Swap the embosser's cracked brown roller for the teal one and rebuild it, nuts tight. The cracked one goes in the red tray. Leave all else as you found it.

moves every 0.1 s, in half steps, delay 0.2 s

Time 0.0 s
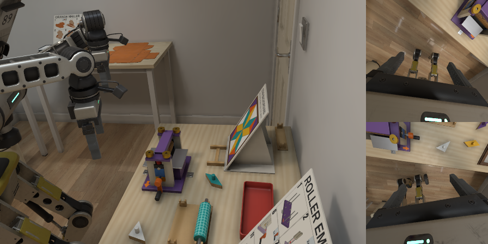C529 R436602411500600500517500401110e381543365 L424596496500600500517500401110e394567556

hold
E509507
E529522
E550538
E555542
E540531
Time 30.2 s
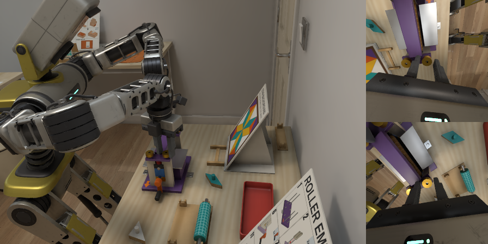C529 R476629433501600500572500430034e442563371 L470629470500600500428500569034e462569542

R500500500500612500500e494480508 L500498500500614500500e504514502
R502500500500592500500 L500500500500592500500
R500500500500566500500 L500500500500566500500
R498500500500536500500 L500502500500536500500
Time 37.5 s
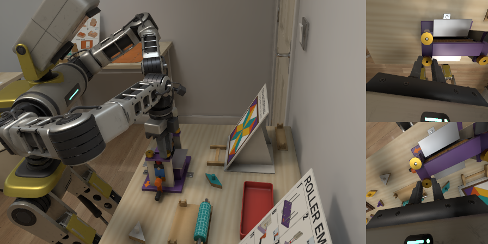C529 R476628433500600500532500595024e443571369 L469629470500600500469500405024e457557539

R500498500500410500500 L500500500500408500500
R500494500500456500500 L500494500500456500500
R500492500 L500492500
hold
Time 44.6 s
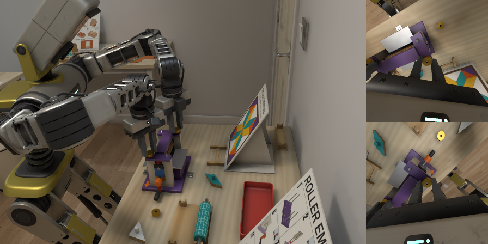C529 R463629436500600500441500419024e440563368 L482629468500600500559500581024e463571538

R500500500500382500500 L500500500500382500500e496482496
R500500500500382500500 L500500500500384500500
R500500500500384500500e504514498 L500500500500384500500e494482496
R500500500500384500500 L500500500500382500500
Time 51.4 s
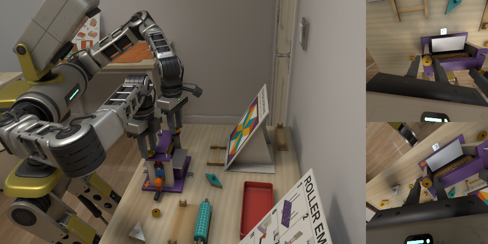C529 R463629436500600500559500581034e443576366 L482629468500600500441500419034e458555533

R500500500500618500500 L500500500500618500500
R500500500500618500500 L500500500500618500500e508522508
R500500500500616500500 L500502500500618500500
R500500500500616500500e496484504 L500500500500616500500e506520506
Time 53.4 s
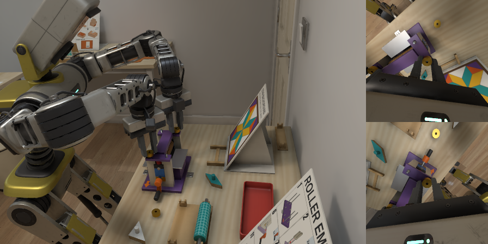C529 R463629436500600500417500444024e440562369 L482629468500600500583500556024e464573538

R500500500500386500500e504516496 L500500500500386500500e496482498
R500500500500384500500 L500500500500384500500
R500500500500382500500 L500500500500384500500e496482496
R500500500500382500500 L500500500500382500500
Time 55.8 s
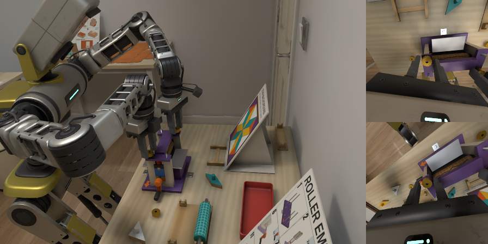C529 R463629436500600500559500581034e443576366 L482629468500600500441500419034e458555533

R500500500500618500500 L500500500500616500500
R500500500500618500500 L500500500500616500500
R500500500500616500500e498484504 L500500500500618500500e506520508
R500500500500616500500 L502500500500618500500
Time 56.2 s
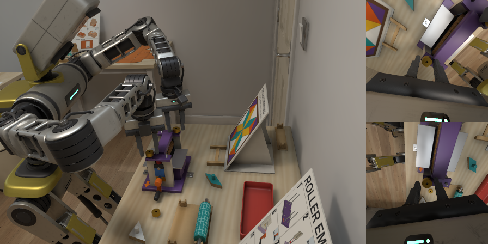C529 R463629436501600500600499506034e442573367 L482629468500600500400500493034e460560535

R500500500500618500500 L500500500500618500500e506518504
R500500500500618502500 L500502500500616500500
R500500500500618500500e496480504 L500500500500616498500e504516504
R500500500500618500500 L500500500500618498500
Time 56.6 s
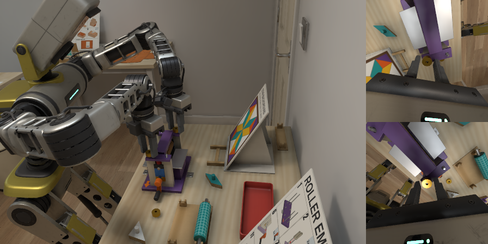C529 R463629436500600500560500420034e442569367 L482629468500600500440500580034e462566537

R500498500500616500500 L500500500500618500500e504516504
R500500500500616500500 L500500500500616500500
R500500500500618500500e494480504 L500500500500616500500e504514502
R500500500500614500500 L500500500500614500500
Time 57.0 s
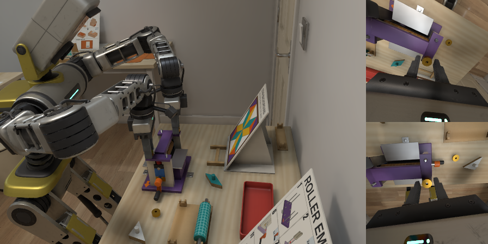C529 R463629436500600499487499401034e441566368 L482629468500600500513500599034e463569537

R500500500500592500500 L500500500500594500500
R500500500500566500500 L500500500500566500500e500506504
R500500500500536500500 L500500500500536500500
hold
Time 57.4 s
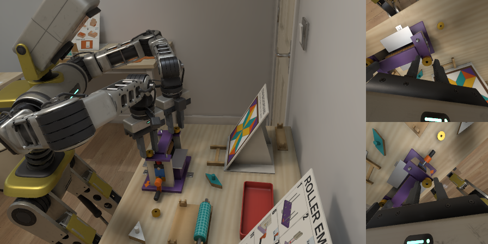C529 R463629436499600499420499440034e440562369 L482629468500600500580500560034e464573538

hold
hold
R500500500500500500466 L500500500500500500466
hold
hold
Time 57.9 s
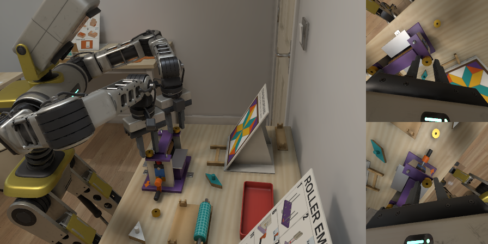C529 R463629436499600500417499445034e440562369 L482629468500600500583500555034e464573538

hold
R500500500500474500500 L500500500500472500500
R500500500500428500500e502506498 L500500500500426500500
R500500500500394500500 L500500500500394500500e496484498
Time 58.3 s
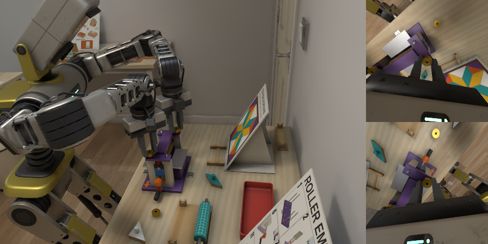C529 R463629436500600500418499443024e440563369 L482629468500600500582500557024e464573538

R500500500500384500500 L500500500500384500500
R500500500500382500500 L500500500500384500500e496484498
R500500500500382500500 L500500500500384500500
R500500500502382500500e502514496 L500500500500382500500e496482496
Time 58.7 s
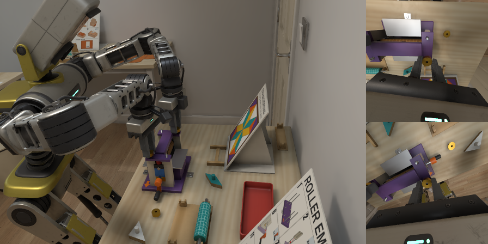C529 R463629436500600499470499405024e441565368 L482629468500600500529500596024e463570537

R500500500500384500500 L500500500500382500500
R500500500500384500500 L500500500500382500500e494480496
R500500500500382500500 L500500500500382500500
R500500500500382500500e504512498 L500500500500384500500e492478494
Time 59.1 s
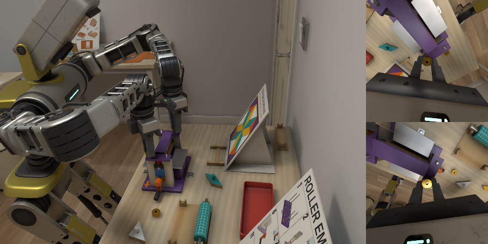C529 R463629436500600500555499416024e441568367 L482629468500600500445500583024e462567537

R500500500500382500500 L500500500500384500500
R500500500500382500500 L500502500500382500500e494480492
R500500500500382500500 L500502500500382500500
R500500500500384500500e504510500 L500502500500382500500e489474491
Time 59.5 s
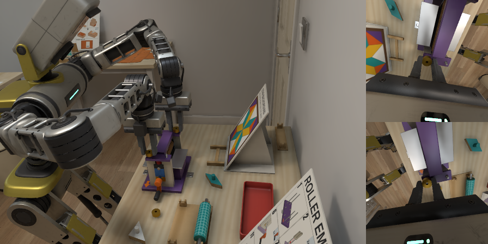C529 R463629436501600500600499501024e442573367 L482629468500600500400500500024e460561535

R500500500500384500500 L500502500500382500500
R500502500500382500500 L500502500500384500500e489474489
R500502500500382500500 L500502500500384500500
R500502500500408500500 L500502500500408500500
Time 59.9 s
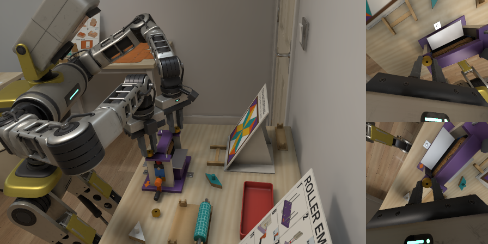C529 R463629436500600500572499570024e443575366 L482629468500600500429500430024e459557534

R500502500500456500500 L500502500500456500500
R500502500500502500514 L500502500500502500514e498498498
R500502500500536500510e498490502 L500502500500536500510e502504502
R500502500500566500500 L500500500500568500500
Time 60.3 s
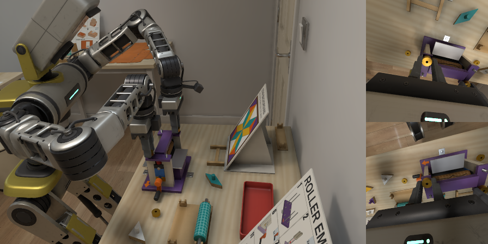C529 R463629436500600501516499599024e443577366 L482629468500600500484500401024e457553532

R500498500500596500500 L500498500500596500500e511522509
R500500500500612500500 L500500500500612500500
R500500500500616500500e498484502 L502500500500616500500e510526507
R500500500500616500500 L500500500500616500500
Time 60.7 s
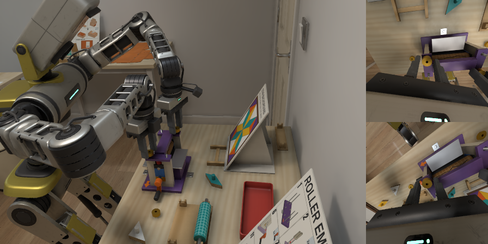C529 R463629436500600501559499581034e443576366 L482629468500600500441500419034e458556533

R500500500500618500500 L500500500500616500500e506518508
R500500500500618502500 L500500500500618500500
R500500500500618502500e496482502 L500500500500618500500
R500500500500618500500 L500500500500616500500e506520506
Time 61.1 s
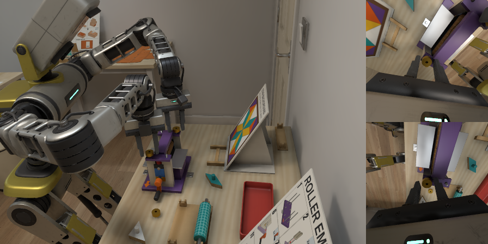C529 R463629436501600500600499506034e442573367 L482629468500600500400500493034e460561535

R500498502500616500500 L500500500500616500500
R500500500500616500500 L500500500500618500500e504514504
R500502500500618500500 L500502500500618500500
R500500500500618500500e496482504 L500500500500618500500
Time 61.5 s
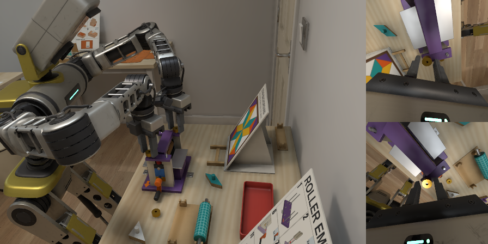C529 R463629436500600500560500420034e441568367 L482629468500600500440500580034e462567537

R500500500500618500500 L500500500500618500500
R500498500500616500500 L500500500498616500500e502514506
R500500500500616500500 L500502500500616500500
R500500500500604500500e494480504 L500500500500604500500
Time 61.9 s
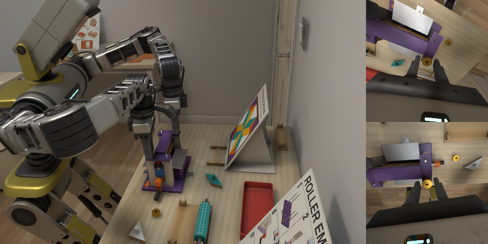C529 R463629436500600500487500401034e441566368 L482629468500600500513500599034e463570537

R500500500500582500500 L500500500500582500500
R500498500500552500466 L500500500500552500466
R500500500500522500500 L500500500500522500500
hold
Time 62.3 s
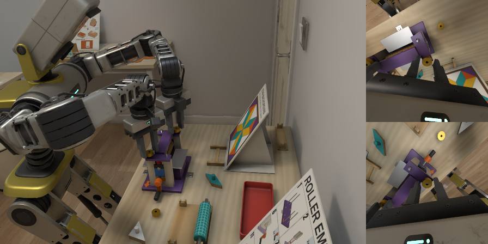C529 R463629436500600500422500437034e440562369 L482629468500600500578500563034e464573538

hold
hold
hold
hold
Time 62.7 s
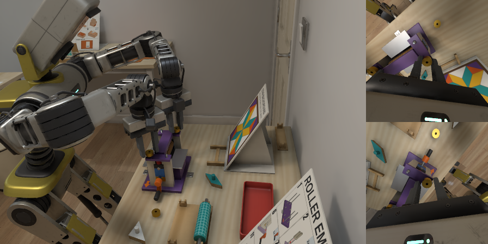C529 R463629436500600500417500445026e440562369 L482629468500600500583500555024e464574538

hold
R500500500500474500500 L500500500500474500500e498490500
R500500500500426500500 L500500500500426500500
R500500500500394500500 L500500500500394500500
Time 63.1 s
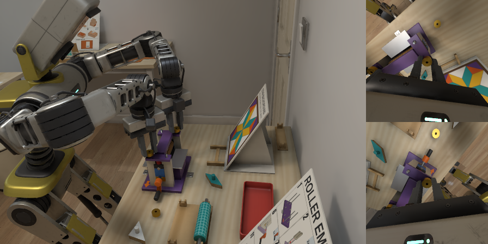C529 R463629436500600500418500443024e440562369 L482629468500600500582500557024e464574538

R500500500500384500500e504516496 L500500500500384500500e496482498
R500500500500384500500 L500500500500384500500
R500500500500382500500 L500500500500384500500
R500500500500382500500e502516496 L500500500500382500500e496482496
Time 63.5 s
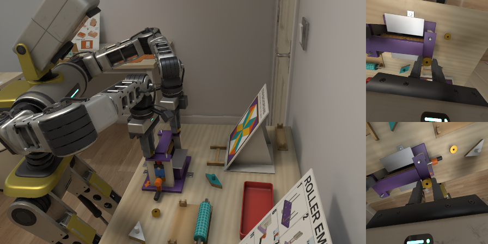C529 R463629436500600500481500402024e441565368 L482629468500600500519500598024e463570537

R500500500500382500500 L500500500500382500500
R500500500500384500500 L500500500500382500500e494478494
R500500500500384500500 L500500500500382500500
R500500500500382500500e502512498 L500500500502382500500e494478494
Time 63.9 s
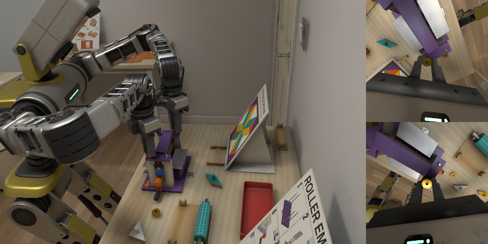C529 R463629436501600500572500430024e442570367 L482629468500600500428500569024e462566537

R500500500500382500500 L500500500500384500500
R500500500500382500500 L500500500500384500500e492478494
R500500500500382500500 L500500500500382500500
R500500500500382500500e502510500 L500500500500382500500e491476490
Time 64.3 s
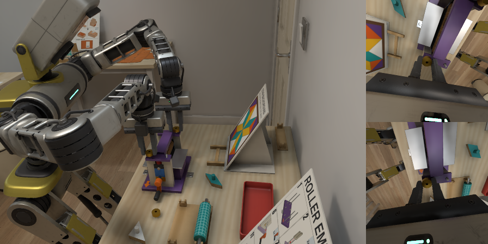C529 R463629436500600500599500512024e442573367 L482629468500600500401500489024e460561535

R500502500500384500500 L500500500500382500500
R500502500500384500500 L500500500500382500500e489474489
R500502500498382500500 L500500500500384502500
R500498500500408500500 L500498500500410500500e489478491
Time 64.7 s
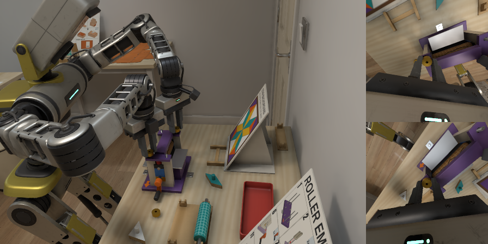C529 R463629436500600501564499577024e443575366 L482629468500600500437500422024e459558534

R500494500500456500500 L500494500500456500500
R500492500 L500492500
hold
R500498500500500500500 L500498500500500500500
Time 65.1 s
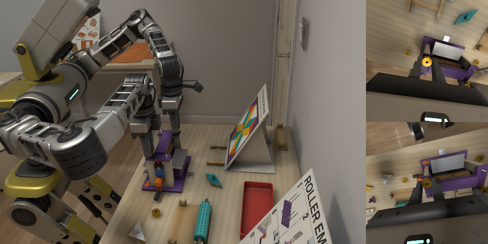C529 R463628436500600500516500599024e443577366 L482628468500600500484500401024e457553532

hold
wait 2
R500486500500502500500 L500486500500504500500
R498476496500510500500 L502474506500510500500
R485482481500534500500e481484483 L509480525500534500500
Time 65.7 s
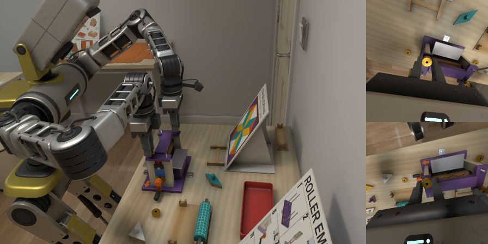C529 R463627436500600500516500599024e443577366 L482627468500600500484500401024e457553532

R474498461500560500500e464490464 L521498547500560500500
R463522442500582500500e447506447 L528520568500582500500e503530560
R456544434500598502500e438520439 L533542580500598500500e504542566
R461570446500606502500e447532451 L528570568500606500500e509556554
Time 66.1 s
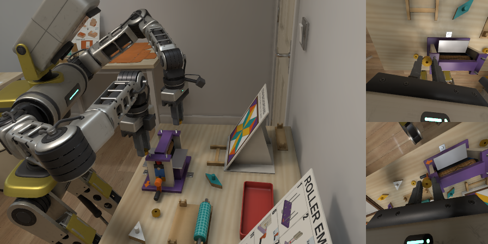C529 R458626428501600500555499584024e436575359 L486626477500600500445500416024e457556541

R474590463500608502500e466538468 L519592547500610500500e512562533
R487600479498604500500 L510602525502606498500e515560517
R496598492498596500500 L503600510500594498500e516558505
R498580498500572500500 L500582502500570500500e514544495
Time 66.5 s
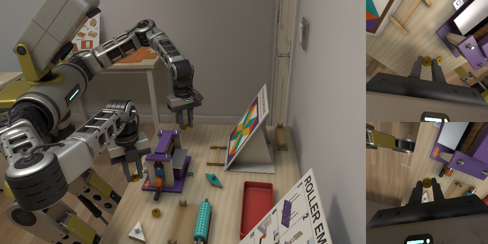C529 R452644419500600500598500520024e428583351 L490644488500600500402500481024e459569550

R500558500502546500500 L500560500500546500500
R500538500500522500500 L500538500500524498500
R500526500500508500500 L500528500
R500514500 L500514500
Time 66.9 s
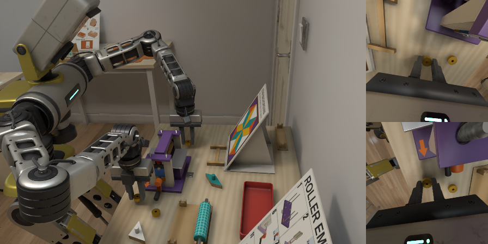C529 R451658419500600500598500482024e429588352 L490658489500600500402500518024e461576549

R498506500500500500514 L500504500500500500514
R500502500500498500512 L500502500500500500512
hold
hold
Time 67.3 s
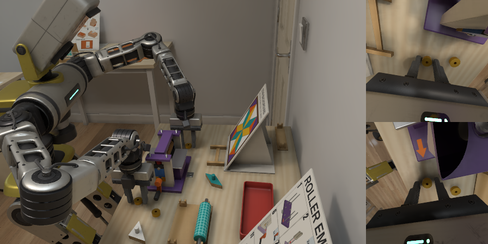C529 R451660419500600500598500480037e429590352 L490660489500600500402500520036e462578549

L500496498500500500510
L500484500
L500466500
L500440500
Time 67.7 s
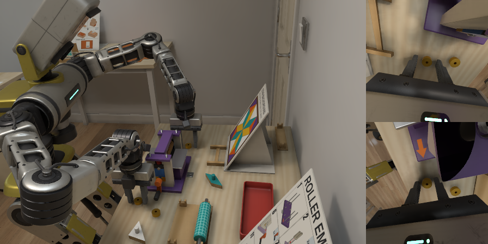C529 R451660419500600500598500481036e429590352 L490660488500600500402500520046e462578549

L500420498
L495408490e488452499
L489408477e489450489
L477420455e496458472
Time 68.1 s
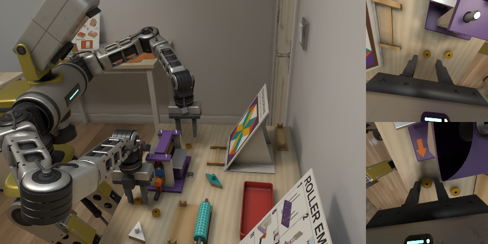C529 R452660419500600500598500481036e429590352 L490643488501600500402501519046e459569550

L468436438e501466456
L461454422e507474442
L459470414e508480433
L457480412e506482428
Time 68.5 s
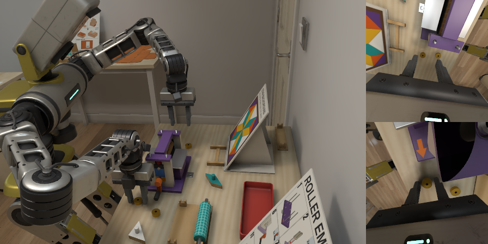C529 R451660419500600500598500481036e429590352 L485629477501600500402501520046e459563545

L457486412e504486428
L462492424e502492436
L471502442e501498448
L484518465
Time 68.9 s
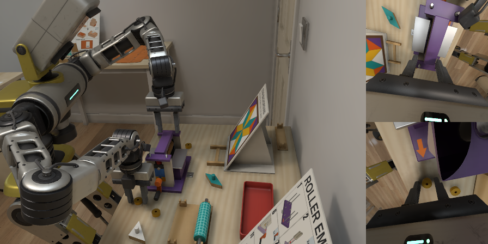C529 R451660419500600500598500481036e429590352 L476625458500600501402500520046e460559530

L493530484
L498534498
L500530500
L500518500
